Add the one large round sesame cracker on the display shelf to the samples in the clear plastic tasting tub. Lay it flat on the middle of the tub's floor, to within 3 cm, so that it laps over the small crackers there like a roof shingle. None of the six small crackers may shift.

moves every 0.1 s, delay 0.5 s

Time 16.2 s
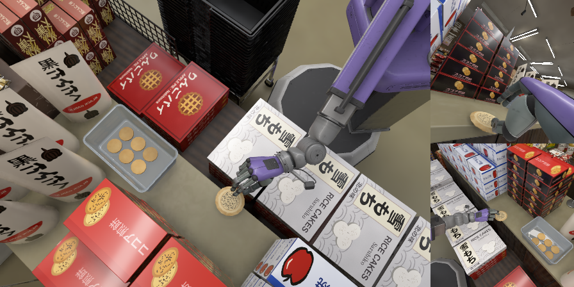C572 R515728290436562455433426494032t515524622i524571623m507571623r492531578l482532571e577707336

R500512499504496506500
R498511498505496506500
R493507496504497504500
R489503494502498502500
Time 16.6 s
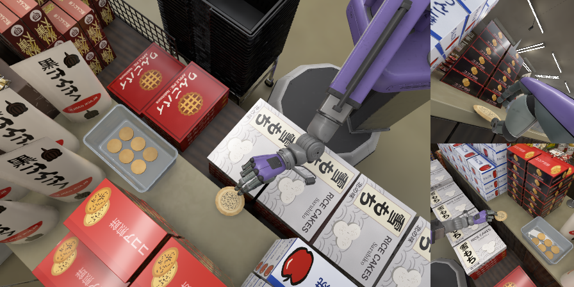C572 R518731291432559456443420481032t515524622i524571623m507571623r492531578l482532571e578712340

R489500493
R491499495
R494499498
hold
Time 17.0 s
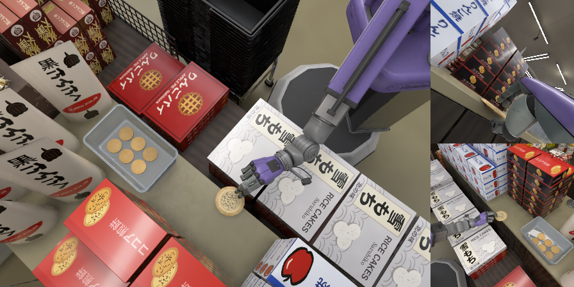C572 R517737290429555456452417473032t515524622i524571623m507571623r492531578l482532571e577718340

hold
hold
Rt500503500i500497500m500495500
Rt500505500i500495500m500494500
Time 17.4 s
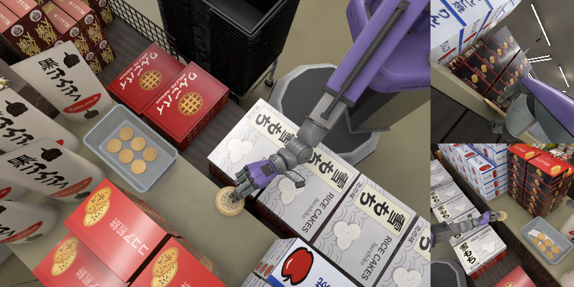C572 R513737287429555456453417471032t515524622i524571623m507571623r492531578l482532571e572720338

Ri500495500m500494500
Rt500504500i500495500m500494500
Rt500504500i500495500m500494500
Rt500504500i500495499m500494499
Rt500504500i500495499m500494499
Rt500504500m500494500
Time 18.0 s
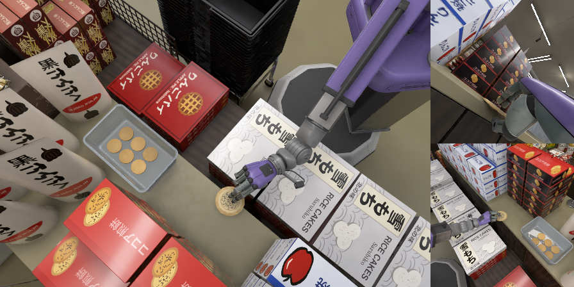C572 R513737287429555456453416471026t515526622i524568623m507567623r492531578l482532571e572720338

Rt500504500i500499500m500497500
Rt499500500m499501500
Ri500499500
Rt500500499i500496499
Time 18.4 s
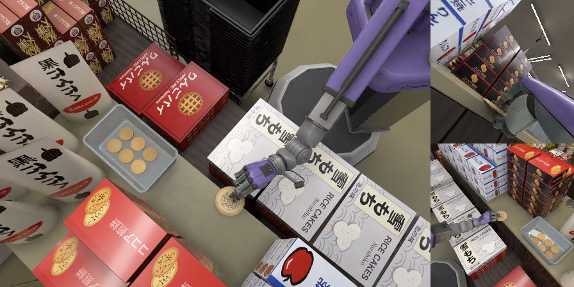C572 R513737287429555456453416471015t515531622i524562623m507560623r492531578l482532571e572720338

Ri500496499
Ri500496499
Rt501505499i499500500m500497499
Rt501510498i499498500m500495498r500499497l501500498
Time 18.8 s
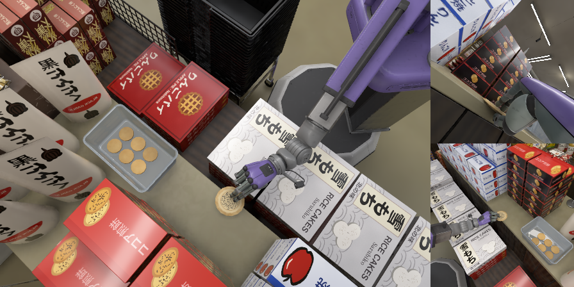C572 R513737287429555456453416471011t515533622i524559622m506558624r492531578l482532571e572720338

Rt501514496i499495499m500493497r500499496l502499496
Rt501512496r500499496
Ri499494498m500492497r500499496l502499496
Rr500499496l501499496
Rm499493497r500499496l501499496
Rr500499496l501499496
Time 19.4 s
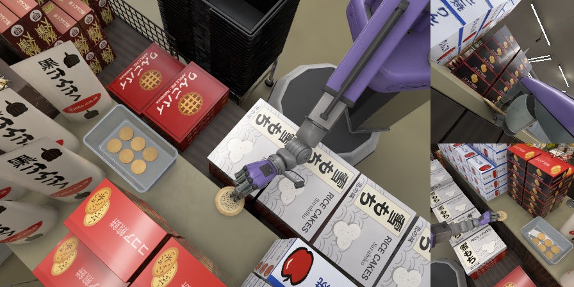C572 R513737287429555456453416471007t515535622i523557622m506558623r492531577l482532569e572720338

Rr500499496l501500497
R500496501r500499496l501500497
R500491501r500499496
R499485501r500499496l500501498
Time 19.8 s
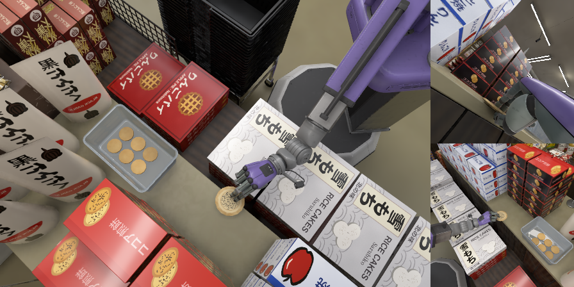C572 R513737287429555456453416472006t515536622i524557622m507557623r492530573l483530564e572720338

R497479502500501500500
R493472504500502499500
R488466506501503498500t500508497i499494498r500501498l500501499
R482461507502504497500
R478456509502505497500
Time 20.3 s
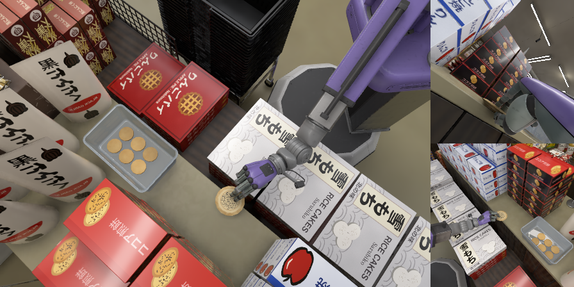C572 R512735287429555456453416472005t515536621i524556621m506557623r492528568l484530559e572718338

R473455512501506496500r499501498
R469458513501508495500
R464465515502510494500
R459471516502512494500
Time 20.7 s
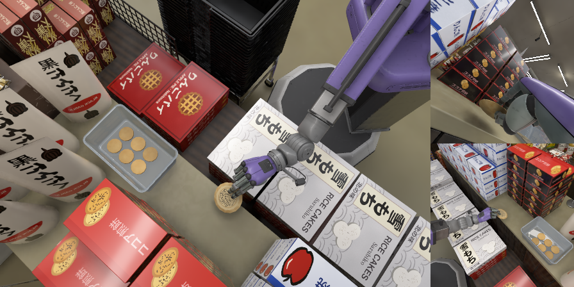C572 R509725289429556458451417472003t515538621i524556621m506556622r492528566l483531557e570708339

R455480518501513493500
R453488519501515492500
R451495520501516491500
R450499520501516491500
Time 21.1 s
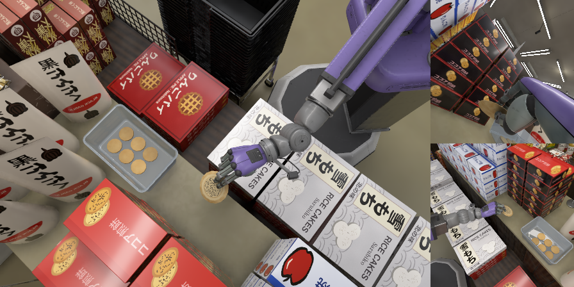C572 R498707293430562466443422474003t515538621i524556621m506556622r492529564l483531556e563691339

R450500520501516491500
R450500521502516491500
R452500519502516492500
R456501518501515493500
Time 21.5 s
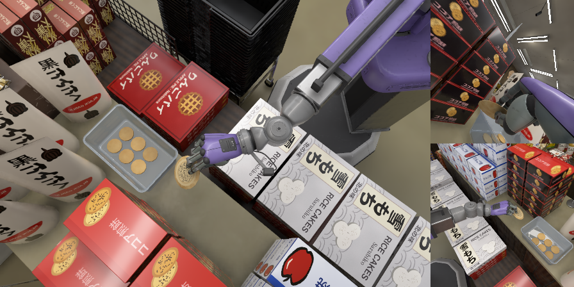C572 R480699300432571480431429484003t515538621i524556621m506556622r492529564l483532556e550679336

R462500516501512493500
R469500513501510494500
R477500510501508496500
R484499507500506498500
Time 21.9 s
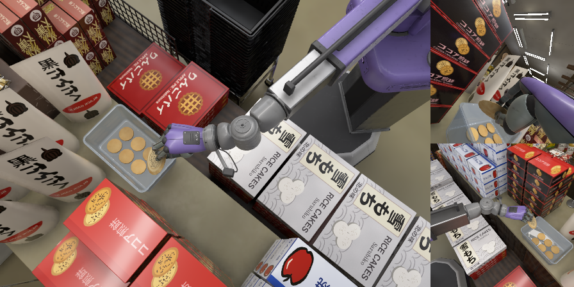C572 R459699309440580496420440500003t515538621i524556621m506556622r492529564l483532556e530673332

R491499505500503499500
hold
R500498502
hold
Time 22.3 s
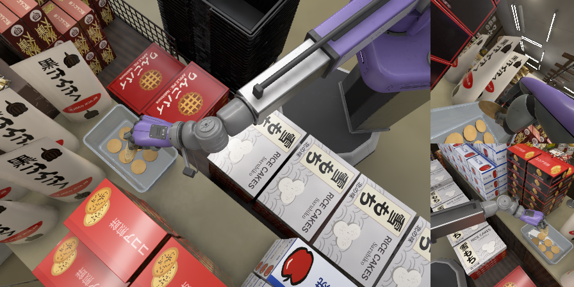C572 R443700316449586507416448514003t515538621i524556621m506556622r492529564l483532556e512669328

hold
hold
hold
hold
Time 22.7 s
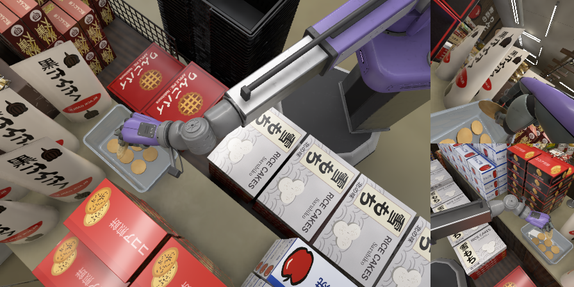C572 R438700317451587510415450518003t515538621i524556621m506556622r492529564l483531556e507669326

hold
R502503501
R502509500
R502516500
R502521500
R502527500
R502528500
R502526500
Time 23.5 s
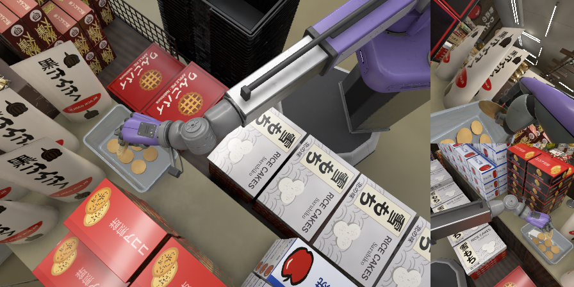C572 R438700318451587510415450518003t515538621i524556621m506556622r492529564l483531556e507669326

R502521500
R502515501
R502510501
R501508501
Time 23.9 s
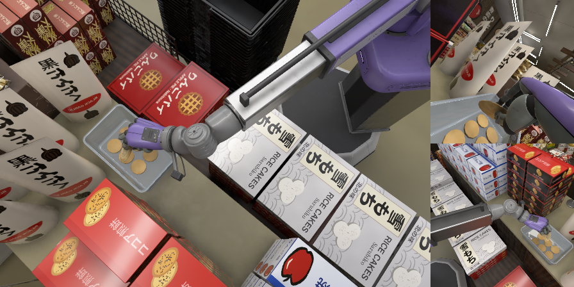C572 R438709317451587510415450518003t515538621i524556621m506556622r492529564l483531556e508677326

R501506501
R501503501
hold
hold
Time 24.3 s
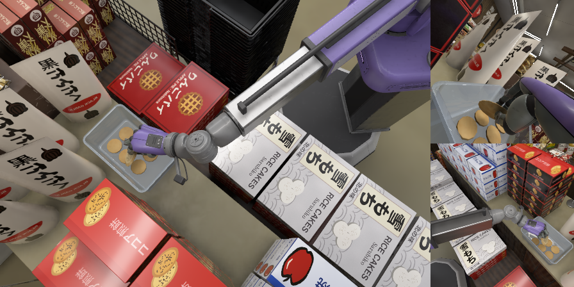C572 R439719317451587510415450518003t515538621i524556621m506556622r492529564l483531556e508685326

hold
R500498500t500504499i499497499m500497499
Rt500499500i500501500m500499500r500500501
R501498500500500498500m500501500r500500501
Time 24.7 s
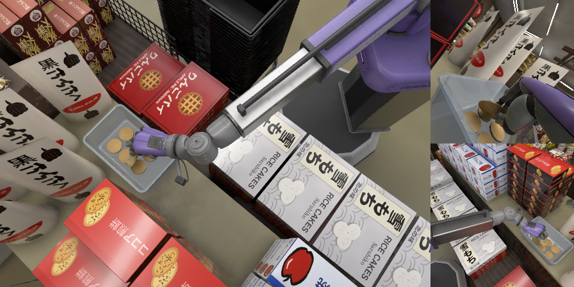C572 R439722317451587510415450518003t515538621i524556621m506556622r492529564l483531556e508688326

R502498500499500496500r500500499
R502499500499500494500t500499500i500501500m500501500r500500499
R503500501499500494500i500502500m500502500r499500500
R504502501498500493500t500495500i501506501m500506500r500500501l500500501
R504503500498500493500t500491500i501512501m500512500r500501507l500499505
